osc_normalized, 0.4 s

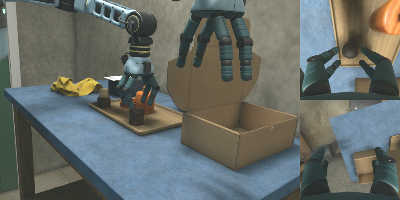R 439 -211 233, 0 0 -100, 0 100 0, 112, tips 19 -66 131, 19 66 131, -19 66 131, -19 -66 131. L 457 140 75, 0 0 -100, 98 18 0, 49, tips 19 33 131, 19 -32 131, -19 -32 131, -19 32 131. Base. Camera 145 -595 294, 42 87 -26, 91 -42 5

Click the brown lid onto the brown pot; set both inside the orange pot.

[0.000, 0.000, 0.000, 0.000, 0.000, 0.000, -1.00, 0.000, 0.000, 0.000, 0.000, 0.000, 0.000, 0.000, 0.000, 0.000, 0.000, 0.000, 0.000, 0.003, 0.001, -0.017, 0.000, 0.000, 0.000, 0.13, 0.000, 0.000, 0.000, 0.000, 0.000, 0.000, 0.000, 0.000, 0.000, 0.000, 0.000, 0.000, 0.000, 0.000, 0.000]
